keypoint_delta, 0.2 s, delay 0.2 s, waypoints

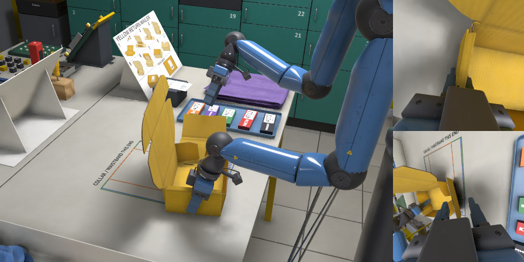R 61 711 1395, -39 80 -45, 16 54 83, 48. L 9 851 1003, -31 95 3, 11 1 99, 16. Base. Camera 877, 1 51 86, 100 -2 0

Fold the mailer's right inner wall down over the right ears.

R504572519492468479492487464 L500512497500499499500500508 B500500500
